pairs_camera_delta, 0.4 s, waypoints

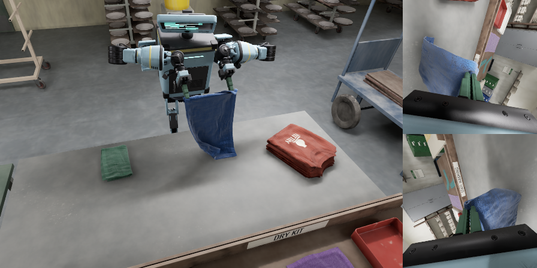R -74 -190 1410, 24 96 -12, -22 18 96, 4. L 158 -239 1469, 21 97 -13, 22 -17 -96, 2. Base. Camera 2004, 3 -75 -66

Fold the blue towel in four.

R: position x=-9 y=-40 z=-12 rotation rx=-3.7 ry=+0.8 rz=-0.3 grip=-1 | L: position x=-4 y=-41 z=-11 rotation rx=-3.4 ry=+0.7 rz=-1.7 grip=-2
